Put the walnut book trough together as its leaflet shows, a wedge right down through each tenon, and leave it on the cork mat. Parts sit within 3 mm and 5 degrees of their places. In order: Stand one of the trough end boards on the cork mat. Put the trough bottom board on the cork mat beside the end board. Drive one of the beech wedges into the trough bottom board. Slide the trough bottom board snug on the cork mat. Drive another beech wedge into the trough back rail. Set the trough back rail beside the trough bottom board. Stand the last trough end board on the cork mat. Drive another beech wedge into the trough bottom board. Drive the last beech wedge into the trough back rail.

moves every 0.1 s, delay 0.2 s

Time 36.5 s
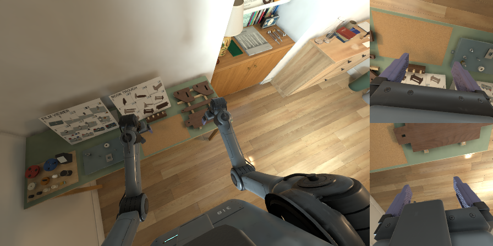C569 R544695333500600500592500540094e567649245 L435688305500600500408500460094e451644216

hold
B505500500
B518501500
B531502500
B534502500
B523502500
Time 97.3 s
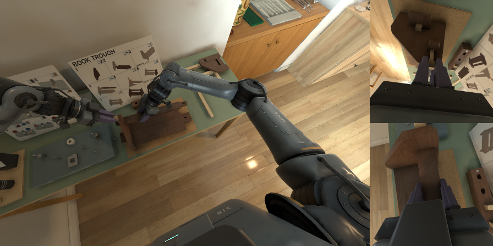C569 R442646317439575475462500592040e556592315 L418630307545588512462506592017e381557225

L500501501501500501500
L500501499503500502500
L501502498505501503500
L501503498504501503500
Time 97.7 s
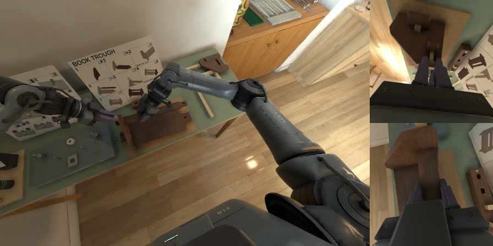C569 R442646317439575475462500593040e556592315 L418631308544589512462506592017e381557226

L501504499502500502500
L500505499
L499505500500500502500
L500505500
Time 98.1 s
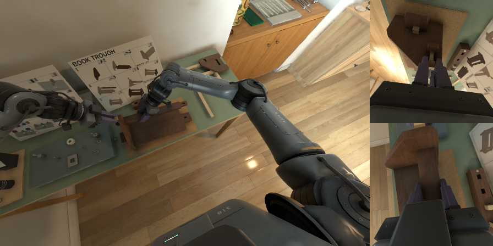C569 R442646316439575475462500592040e556592315 L419632307540590517463499593017e379558222

L500505500499500502500
L499506500
L500506500
L500506500
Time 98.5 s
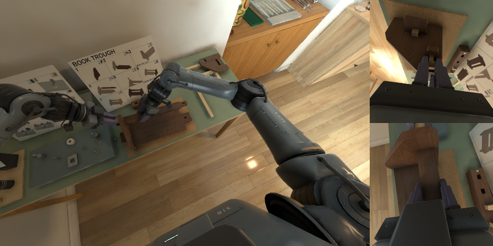C569 R442646316439575475462500592040e556592315 L419635307538591516463499593017e380558223

L499505500
L499505500
L499505500
L499505500
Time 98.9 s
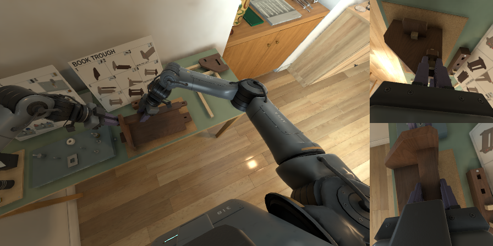C569 R442646316439575475462500592040e556592315 L418637307538591516463499593017e380559223

hold
hold
R500499500500500501500 L500500500500500500500
hold
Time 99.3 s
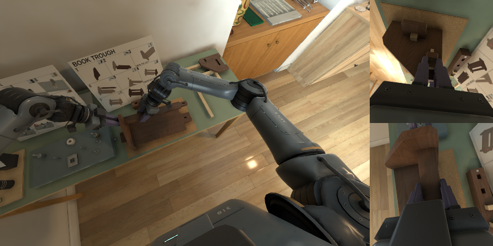C569 R442646317439575475462500592040e556592315 L418638307538591516463499593017e380560223

hold
hold
L500500500500500500517
hold
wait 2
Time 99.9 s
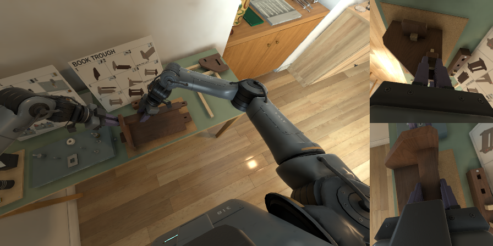C569 R442646316438575475462500593040e557592315 L418638307538591516463499593017e380560223

hold
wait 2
R500500501499500502500 L499498500
R501502501499500503500 L498496500
R502503501499500504500 L497488499
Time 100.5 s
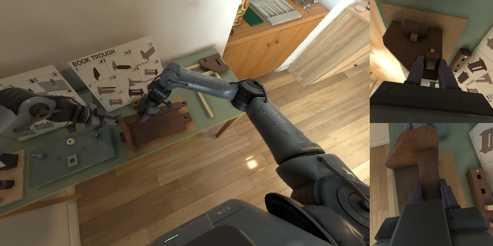C569 R442646316438575475462500592040e557593315 L418638307538591516463499593034e380560223

R502503501498500505500 L497479499500499500516
R501503501498500505500 L499472500499497500500
R501502500499500503520 L502470501497494499500
R500500500499500502500 L507474503495489498500
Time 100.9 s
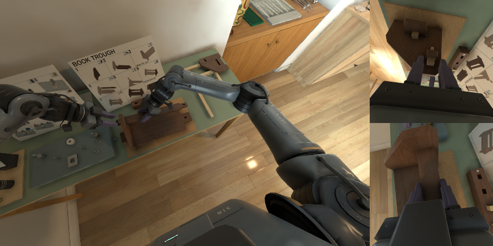C569 R443648317433569473462500593040e561596314 L417631306538591517462499592034e379557222

L511480504493484497500
R500498500 L515486505491481497500
L515489506491479496500e505494508
R500499500 L515490506492480496500e505489506
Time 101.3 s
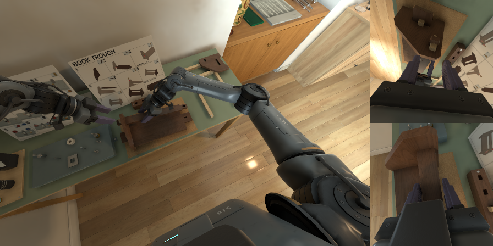C569 R443648317432568472462500593055e561597314 L420622308538591517448506585050e380554223

R500498500 L512491505492482497500e505492507
R500495500 L509494503494486498500e504496506
R501492501500501500500 L506497502496491498500
R505488505500503500500 L503498501
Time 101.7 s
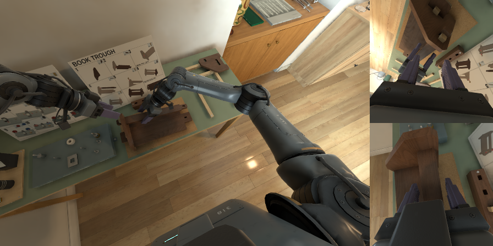C569 R443647317432568472462500593060e561596314 L427617310538591516424521562050e383551227

R511485512500505499473
R521486523500510498500
R529489532499514498500
R536492538499517498500
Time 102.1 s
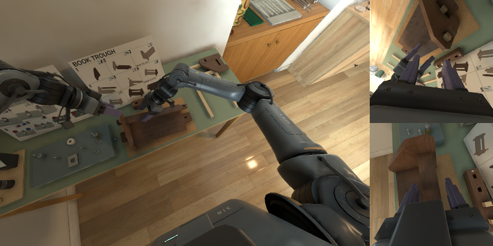C569 R447641321431568476468500595060e567595315 L428616310538591516421523557050e383551227

R539494541499519498500
R540496542499520498500
R539498542499520498500
R540503542499520498500e528495496
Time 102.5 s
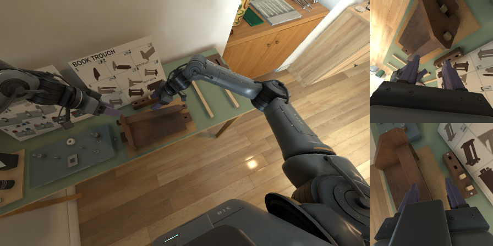C569 R460638335429570492491502600060e579594314 L428616311538591516421523557050e383551227

R540508542499519497500
R540510542499519498500
R541511542499520498500
R541512542499520497500
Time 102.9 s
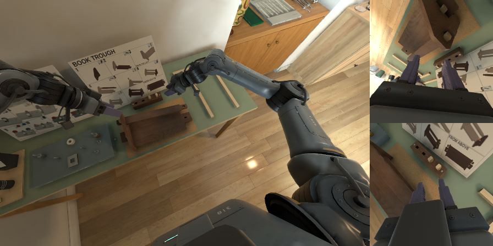C569 R478639354432572512521503598033e591592313 L428616310538591516421523557050e383551227

R541512542499519497500
R541512541499519498500
R542512541499520498500
R541512540499519498500e505497499
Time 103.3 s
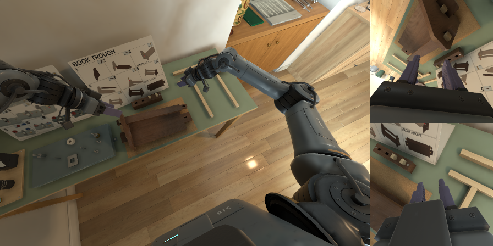C569 R496644373441575530549504587033e598593310 L428616310538591516421523557050e383551227

R541511540499519498500e502496501
R542511541499520497500e498499501
R541511540499519497500e494500502
R539510537499518498500e492498504
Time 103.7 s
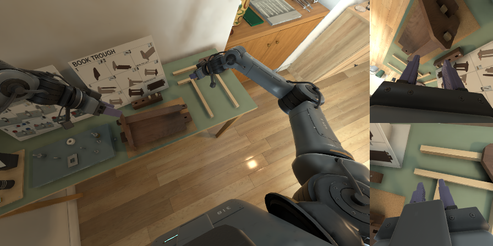C569 R517650393456578545575504566033e600592310 L428616311538591516421523557050e383551227

R535509533500516498500
R525507524500512498500
R515505514500508499500
R507502506500504499500
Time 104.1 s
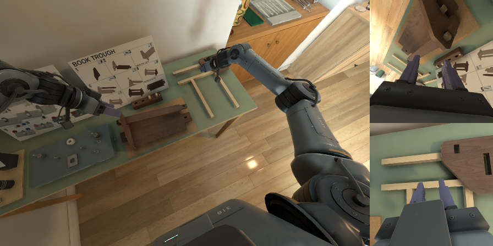C569 R532654408470579553588502547033e597591311 L428616311538591516421523557050e383551227

hold
hold
hold
B500496500
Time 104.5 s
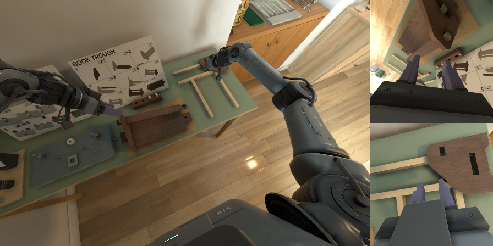C569 R536655412475580555592501540033e595591312 L428616311538591516421523557050e383551227

B500485500
B500470500
B500456500
B500448500
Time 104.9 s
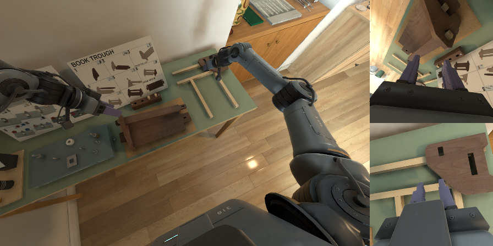C569 R535656411475580555592501540033e596591312 L427616310538591516421523557050e383551228

R502499502 B500447500
B500451500
B500461500
B500475500
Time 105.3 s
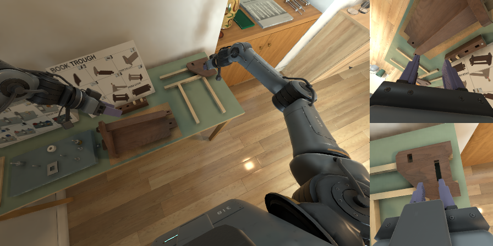C569 R536655412476580555592501540033e592591311 L428616311538591516421523557050e380551226

R497501498
hold
hold
hold
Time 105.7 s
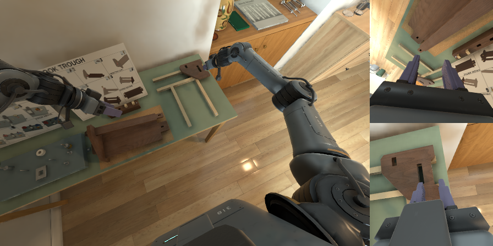C569 R536655412475580555592501540033e595591312 L428616311538591516421523557050e383551227

hold
hold
hold
hold
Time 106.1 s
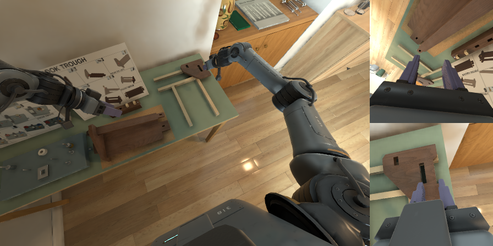C569 R536655412475580555592501540033e595591312 L428616311538591516421523557050e383551227

hold
hold
R499502502
R497506505
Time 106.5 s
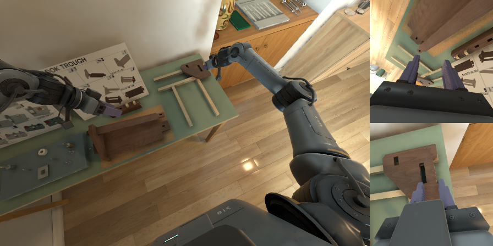C569 R536655412475580555592501540033e595591312 L428616311538591516421523557050e383551227

R495510509
R493513512501500500500
R493516514
R494517513
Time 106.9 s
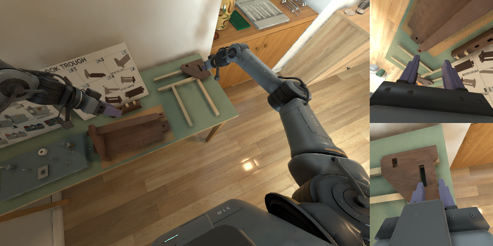C569 R534658415475580555592501540033e591592313 L428616311538591516421523557050e383551227

R495515512
R496514510
R496512509
R497509507
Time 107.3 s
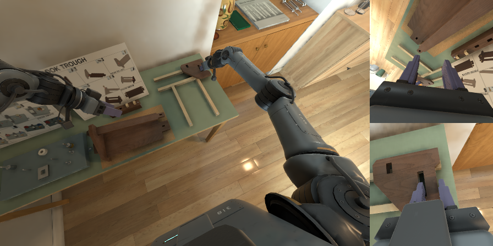C569 R532666421475580555592501540033e577593315 L428616311538591516421523557050e383551227

R498505504
R500503502
R501502501
hold
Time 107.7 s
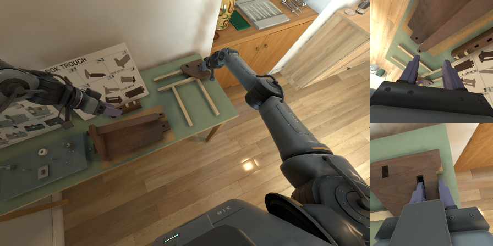C569 R531669423475580555592500540033e571593316 L428616311538591516421523557050e383551227

hold
R500501500500500499467
hold
R500501500500500500500
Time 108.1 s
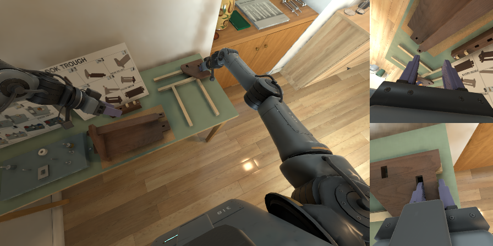C569 R531669423475580555592500540033e570593316 L428616311538591516421523557050e383551227

hold
hold
R500502499
hold
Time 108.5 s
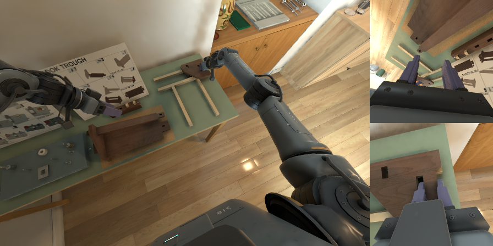C569 R531669423476580555592500540027e569592316 L428616311538591516421523557050e383551227

hold
R500499499 L502501503502503501500
R500495499 L504502507505506502500
R498488497499499501500 L507504514510510503500
R494481494499499503500 L510505520514515504500
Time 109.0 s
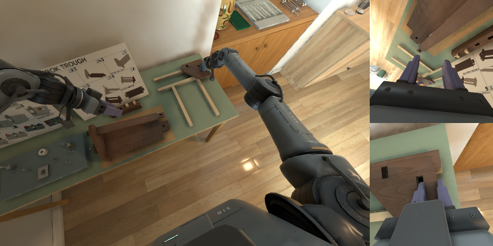C569 R531668423476580555592500540028e571592316 L429616312538591518424520561050e383551228

R486480485497498506500 L513505524516518505500
R479483475495496509500 L514506525518520506500
R471486467493494512500 L515507525519520506500
R467489461492493514500 L515506526519520506500
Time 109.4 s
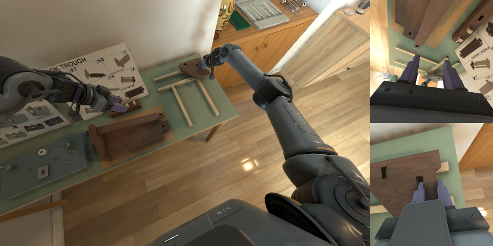C569 R526661418470580552590507542028e578592315 L433618321537589527439501579050e384552230

R465491459492493514500e518508493 L514505526518520506500
R464493458491493514500e514508493 L515506526518520506500
R463494458491493515500 L515506526519520506500
R464495458491494515500 L515505525519520505500e505505508
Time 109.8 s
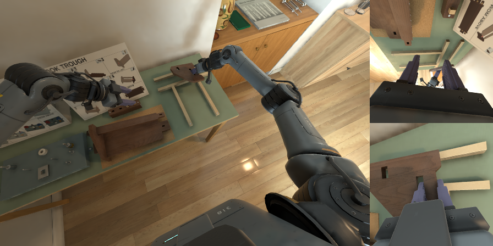C569 R512657400450578539582528549028e587596312 L440621332540583539467473590050e386555234

R467494460492494514500 L515505525519520505500
R470494465493494512500 L515505525519520506500
R478496475495496509500 L516506525518520506500
R486497485497497506500 L516505525518520506500
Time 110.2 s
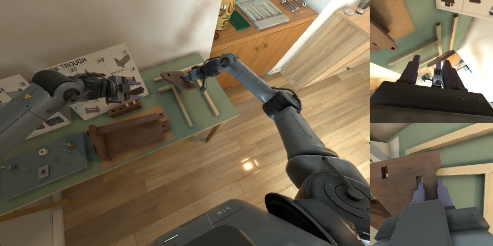C569 R498655383432569524570550551028e591601309 L446624343547574549499446584050e389558238

R494498493 L516505525519520506500
L516505524519520506500
L514505522517519505500
L513504519515516504500
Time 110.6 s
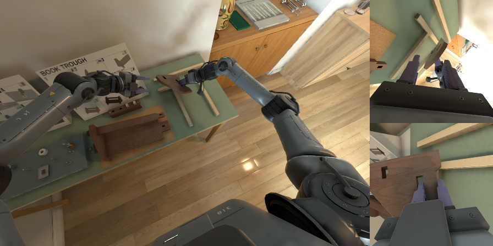C569 R492654376427565519564557551028e591605307 L454627356557563552531425558050e397563247

L510503514511512503500
L506502508507507503500
L502501504504503501500
L500500501501501500500
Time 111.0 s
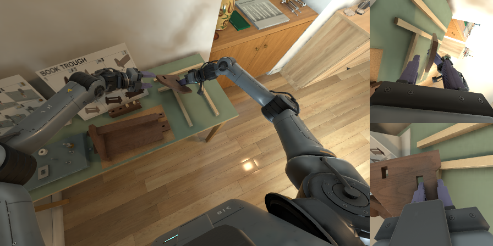C569 R492654377427565519564557551028e591604307 L459628362564558551545419537050e403566252

L500500500
hold
L500500501500500500494
R500500500499500501500 L503502502
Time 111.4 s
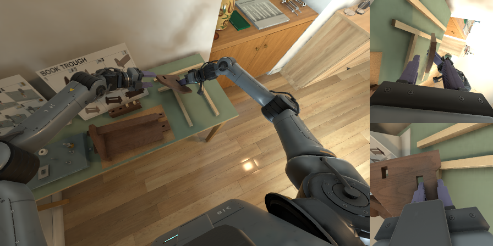C569 R492654377427565519564557551028e591604307 L459628362564558551545418535050e403566253

L506506505
L512510510500499500500
L516513513
L518515515
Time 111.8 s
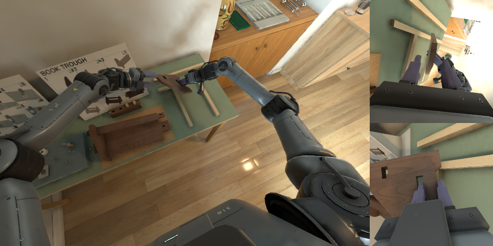C569 R492654377426565518564558551028e591605307 L462631365564558551545418536044e406568255

L517516515
L515513513501499499500
L511510510
L506506506
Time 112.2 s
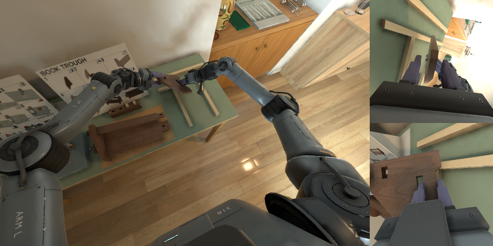C569 R492654377426565518564558551028e591605307 L468636370564557551545418536044e414572260

L504504503
hold
hold
L500499500500500500460
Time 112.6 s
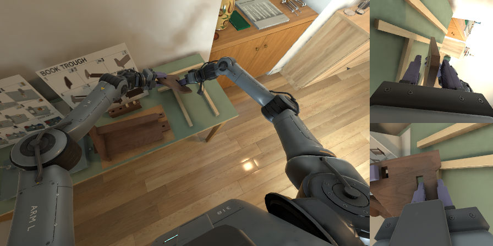C569 R492654377426565518564558551028e591605307 L471639373564557552544418536044e419575262

L500499500500500500460
L500500500500500500460
hold
L500500501500500500463
hold
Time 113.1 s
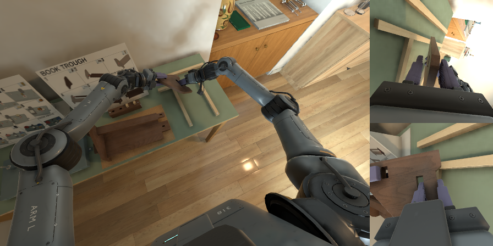C569 R492654377426565518564558551028e591605307 L471639373564557552544418536023e419575262

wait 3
L500500500
hold
hold
R500499500500500500510
R500499500500500500505
hold
